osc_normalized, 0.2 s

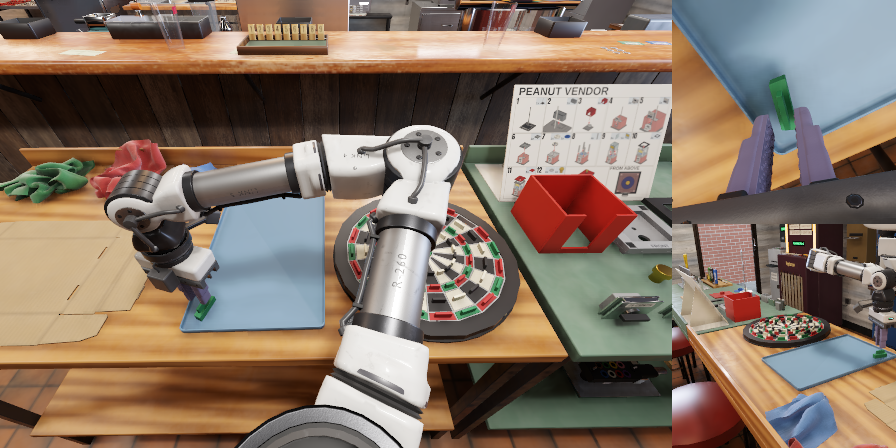R 582 200 58, 0 0 -100, -41 -91 0, 18. Base. Camera 251 -12 526, 71 -10 -69, -14 -99 0

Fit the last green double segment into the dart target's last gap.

[-0.002, 0.003, -0.050, 0.000, 0.000, 0.000, 0.68, 0.000, 0.000, 0.000]
